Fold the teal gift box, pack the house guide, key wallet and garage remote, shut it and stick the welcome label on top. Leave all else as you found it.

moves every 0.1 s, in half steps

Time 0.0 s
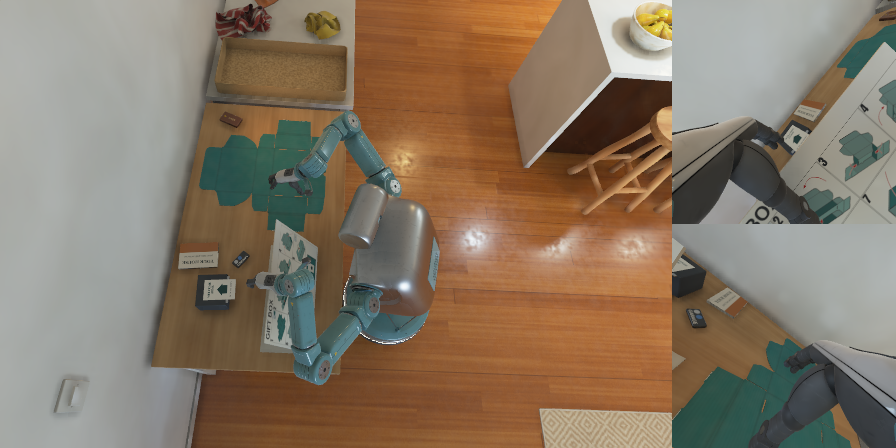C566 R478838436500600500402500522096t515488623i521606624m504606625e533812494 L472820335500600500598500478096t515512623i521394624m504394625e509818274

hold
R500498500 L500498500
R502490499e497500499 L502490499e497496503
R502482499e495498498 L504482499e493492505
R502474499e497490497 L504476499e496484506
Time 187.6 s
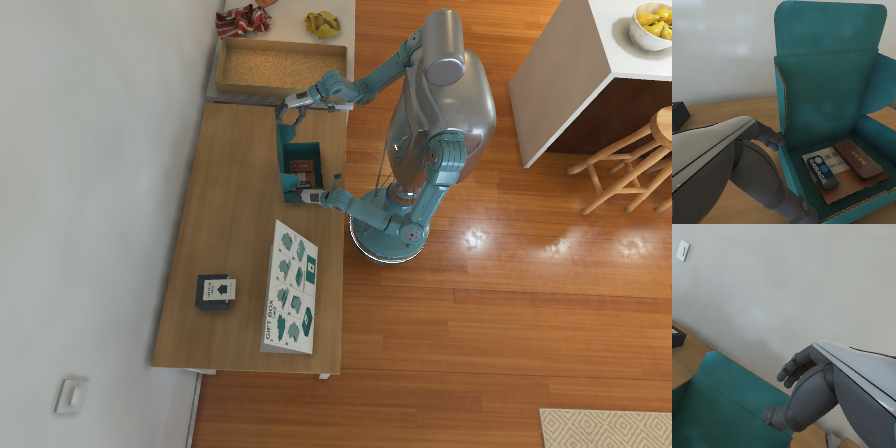C566 R478801486466590472408462493038t515519624i521572625m505573625e552818542 L500859446494580560599497514093t515507624i521400626m504399625e596827394

Rt500503500i500499500m499500500
R500502500 L500500500
Rm500501500
hold
hold
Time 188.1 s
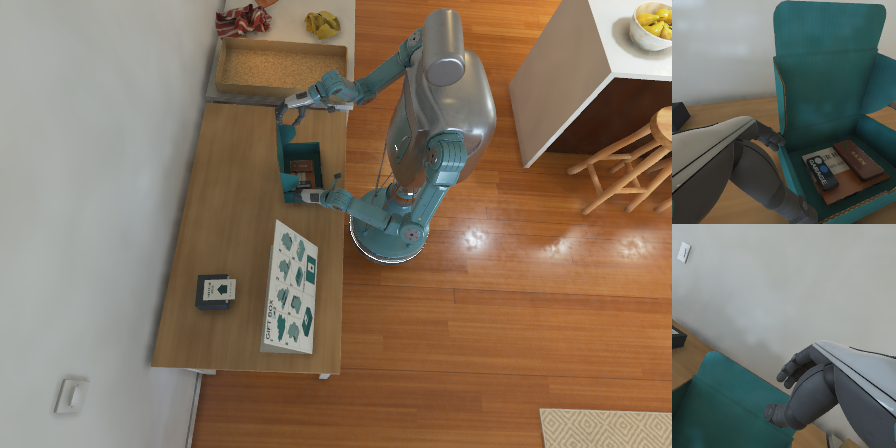C566 R478801486466589471408462493036t515521624i521572625m504572625e552818542 L500859446494580560599497514093t515507624i521400626m504399625e596827395

R498502502 L500502498
hold
hold
hold
R473522488500498502500e485488521 L488510501500498500500
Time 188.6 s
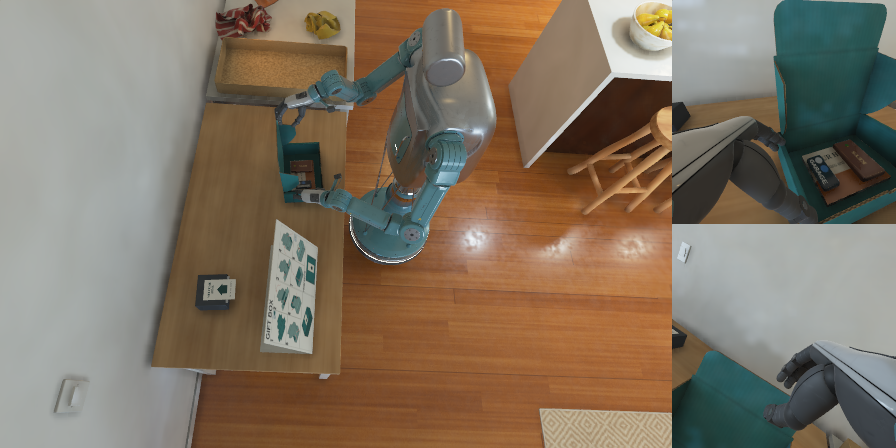C566 R478802486466589471408462493036t515521624i521572625m504572625e552818543 L500859446494580560599498514093t515507624i521400626m504399625e596827395

R448542475500496502500t500503500i500497500m500497500e470476540 L478520501500496500500
R453546479500498504500t500505500i500495500m500495500e476478539 L482524501
R475540485498498504500t500503500i500499500m500499500e490490529 L494520500
R491528490t500509498i500495499m500498499e497496520 L502516500
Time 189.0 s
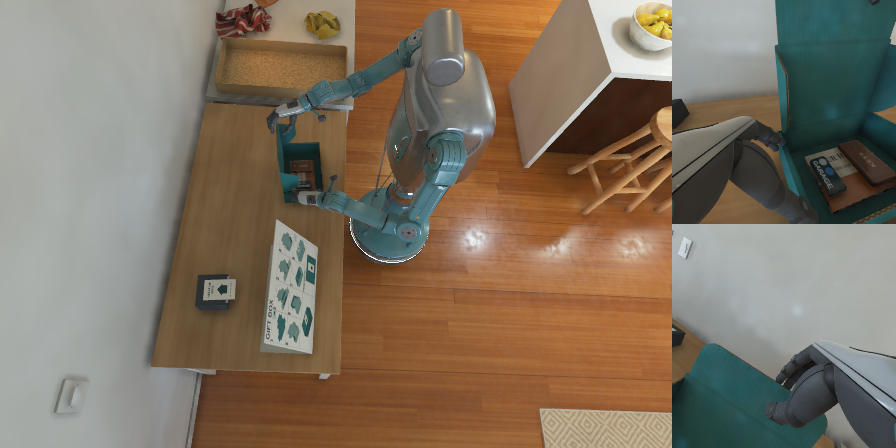C566 R469810482464589471409460491028t515525624i521568625m504569625e547814549 L497863446493580560599498516094t516508624i521400626m504399625e594827397

R494520494t500504500i500496500m500495500e497496512 L502518502
R494510496m500496500e496496506
Rt500498500i500501500m500501500 L504516504t496498501
Rt501507498i500495498m500498499 Lt496497501i499499499
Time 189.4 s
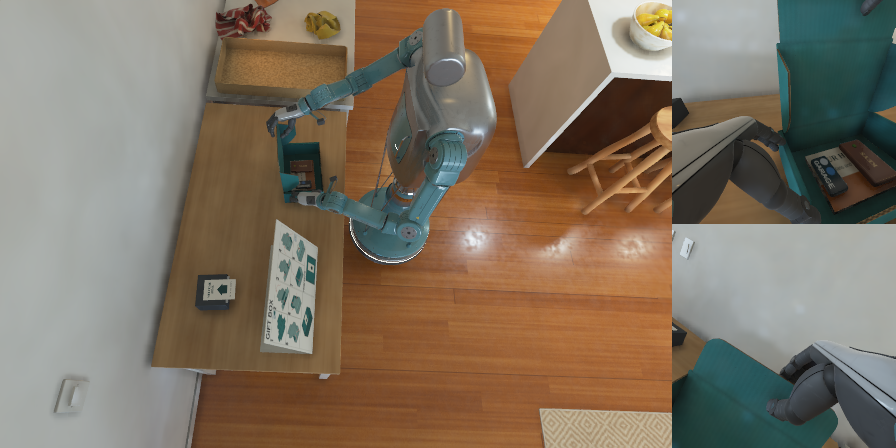C566 R468813481464588470409460491021t515529624i521565625m504566625e547813551 L496864445493579560599497515095t518509624i522400626m504399625e593827397

Rt500501500i500498500m500498500 Lt495496501
Rt500502501i500498501m500496501
Rt499500501i500499501m500497501 Lt494496501
Rt500503500i500496500m500495500 Lt493496500
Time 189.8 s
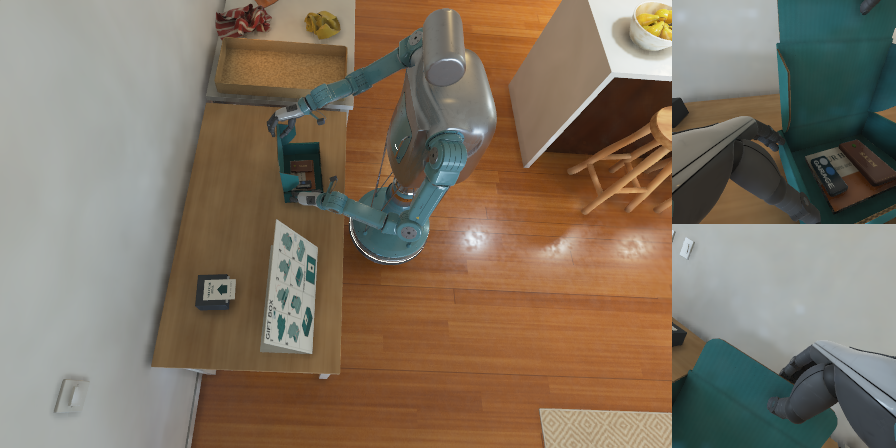C566 R469813481464588470409460491016t515531624i521562625m504563626e547813551 L497864446493579561599497515094t518508624i521399625m504399625e593827397

Rt500504500i500495500m500495500 Lt493496500
Rt500504500i500495500m500495500 Lt493496500
Rt500503500i500495500m500495500 Lt493497500
Rt500504500i500495500m500495500 Lt492496500i499501501
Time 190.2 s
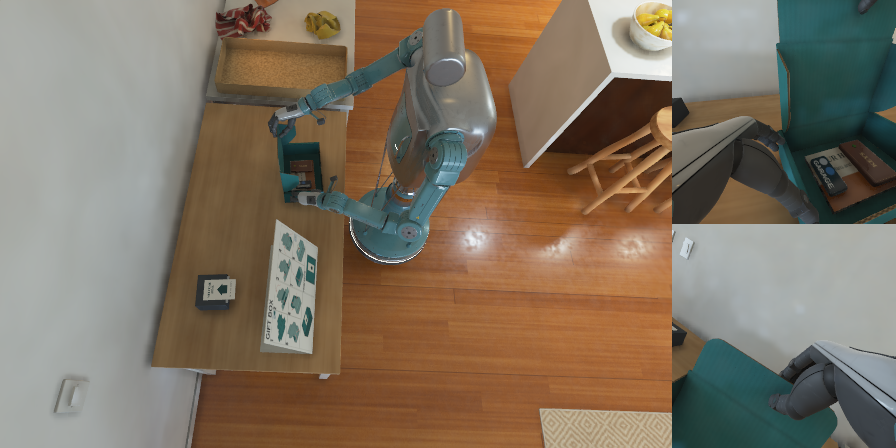C566 R469813481464588470409460491006t515536624i521556626m504556626e547813551 L497864446492579561599497516094t517508624i521399625m504399625e593827397

Ri500495500m500495500 Lt493496499
Ri500498500m500496500 Lt492495499
R498502500t500506498i500495498m500499499
Rt501514495i499490496m500497498 Lt493494500
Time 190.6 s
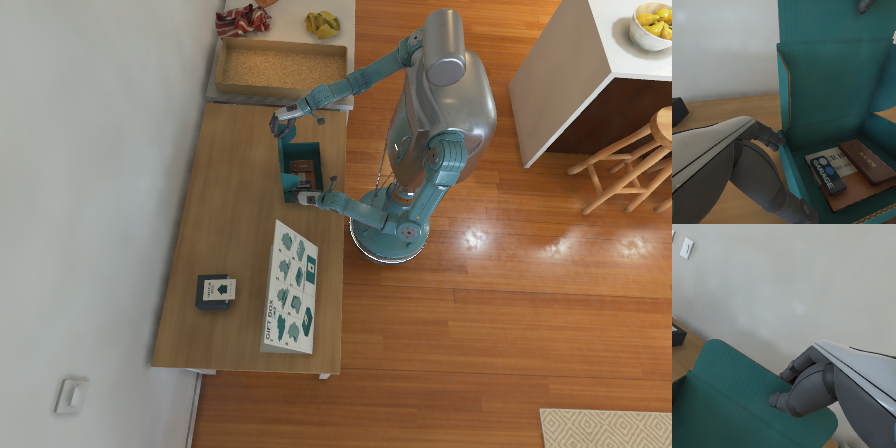C566 R469813481464588470409460491000t516537624i521553626m504552625e547813551 L497864446493579561599497516094t516508623i521399626m504399625e593827397

Rt502519492i499488494m500495496 Lt493494501i500502500
Lt493494501
Rt502518493i499487495m500494497
Lt493493501
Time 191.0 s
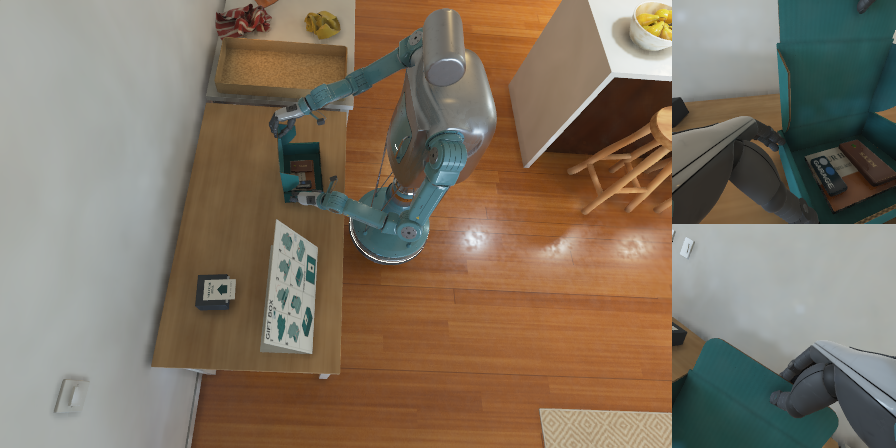C566 R469813481464589470409460491000t516539624i521553625m504552625e547813551 L497864446493579561599497516095t515509623i521399625m504399625e593827397

Lt493492501
hold
Lt493492502
hold
R496500500 Lt494492501i499502500
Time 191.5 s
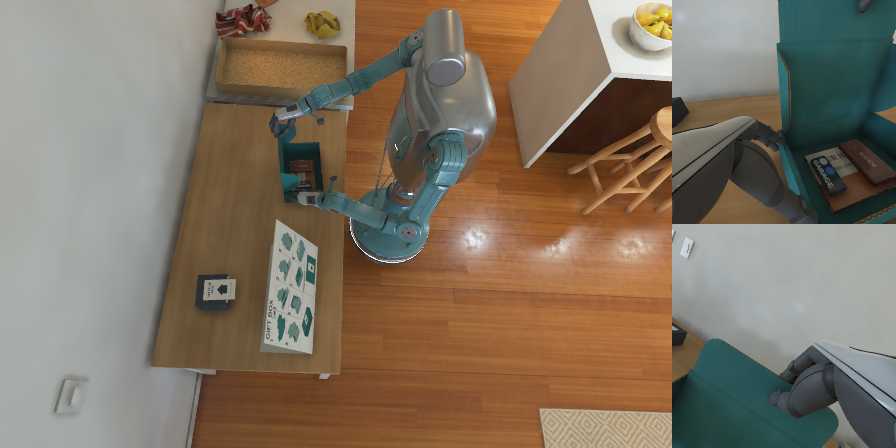C566 R469813481464589470409460491000t516539624i521552625m504551625e547813551 L497864446493579561599497516093t514508624i521399625m504399625e593827397

hold
Lt495492501
hold
hold
R506502504497502520500e517514523
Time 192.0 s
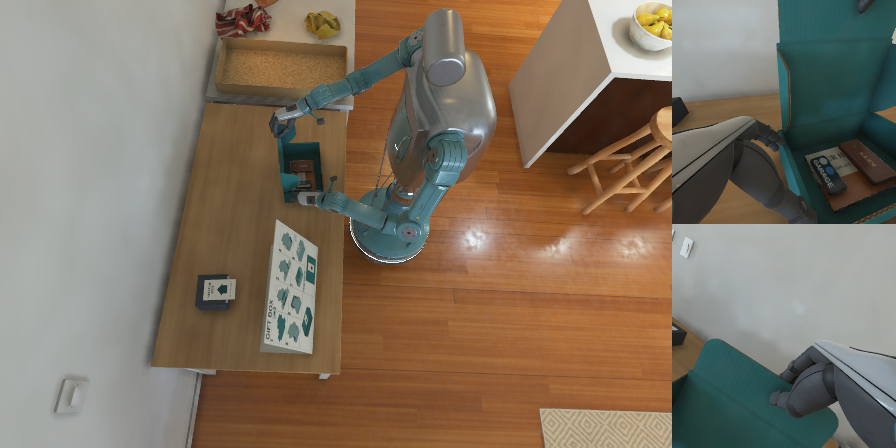C566 R468813481464589470409460491000t516539624i521552625m504551625e546813551 L497864446493579561599497515093t514508624i521399625m504399625e593827397

R518504503496502540500 Lt496492501i500501501
R528508504495500552500t501518493m501496498
R532510504493500556500 Lt496492501
R532512504495500554500
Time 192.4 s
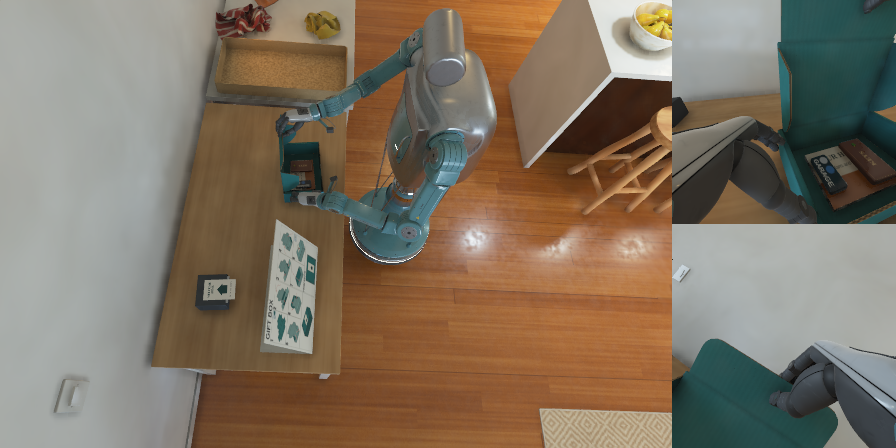C566 R473813482437570468427432493000t516538624i521553626m504551625e559822557 L497864446493579561599497515092t514506624i521399626m504399625e593827397

R528514504495500552500e576542506
R524516505495500552500e572536496
R526522502497500548500e560526497 Lt497495501
R530528498497500544500e531510508 Lt503504500
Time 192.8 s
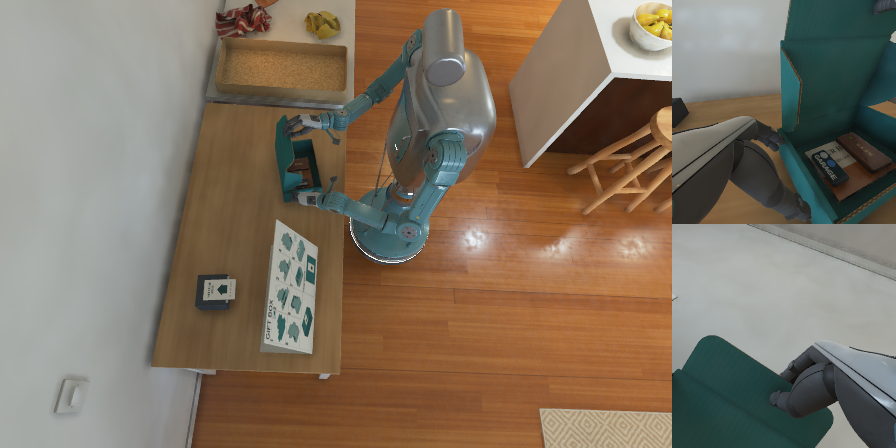C566 R478815483416543467456410496000t516538624i521553626m504552625e573830557 L497865446492580560599498516086t511500625i522398625m504399625e594827397

R528536496496498540500e503498518 Lt504507499i498503500
R524542497498498534500
R518548495498498530500 Lt502503499
R512554493498500528500t501515494i499486493m500492496 Li499504501
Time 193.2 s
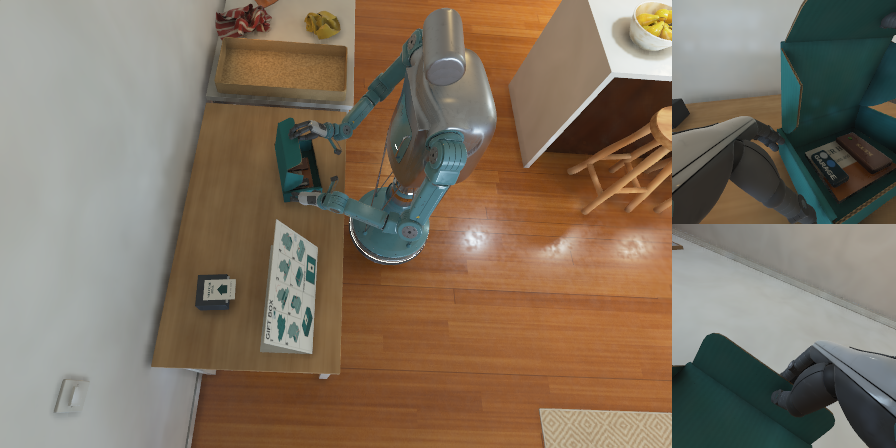C566 R483821484408518466481402498000t515541623i521554626m504554626e572829560 L497865446491580560599499516093t514506624i521398625m504399625e594827397

R502558492498500526500
R494558492498498526500t502513495i500487494 Li499505502
Rt501507498i500495499m501497499
R500506492502498496500t501502499i500501501m501500500
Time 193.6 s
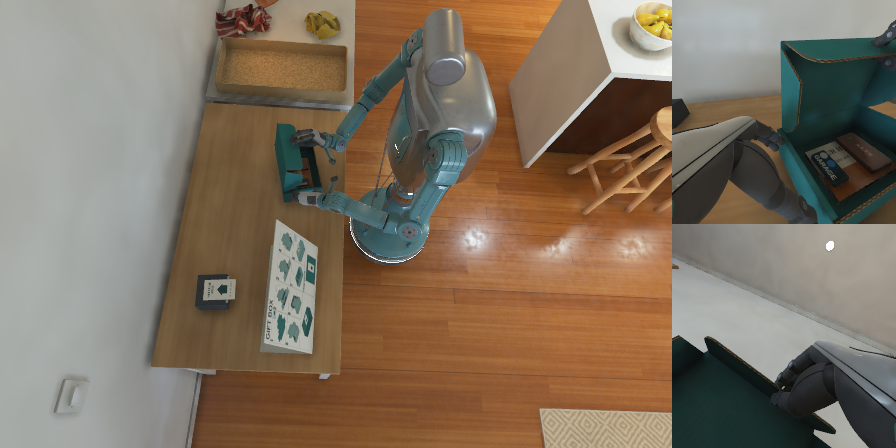C566 R483830484406500465499400500000t514539624i521553625m504554626e567827554 L497865446491580560599499516093t515507624i521399626m504399625e594827397

R504488492501500486500t500501499i499502500m500501500 Li499505501
R504480496501500484500t501500499i500502500m500501500
R508470502503500476500t501499500i500502500m500502500e522504533
R514462507504500468500t500496500i500503499m500503499e538510534
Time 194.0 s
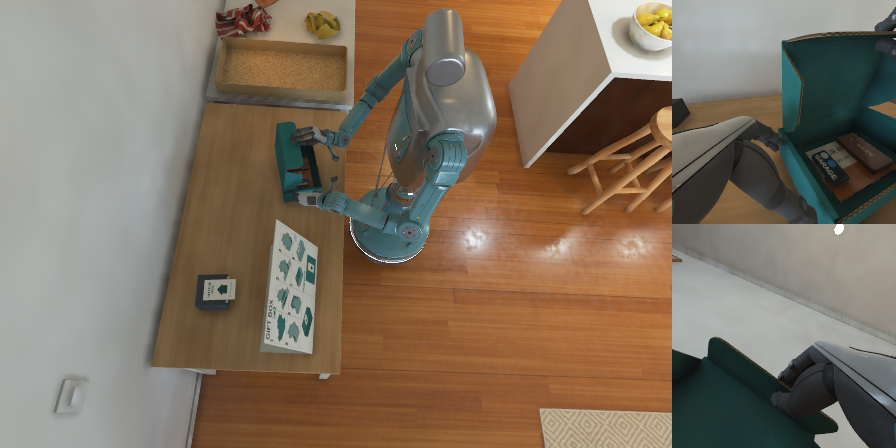C566 R484826483407513465487401499003t515539623i521557626m504557626e570828559 L497865446491579560599499516092t515507624i521400626m504399625e594827397

R521454511504500464500t500489501i500511499m500510499e555516523
R525450513504500462500t500484501i500517499m500515499e559518509 Li500503500
R514450507506502464500t501481501i500519499m500514500e534512494
R498454496510502465500t501481501i500516500m500516500e489500489
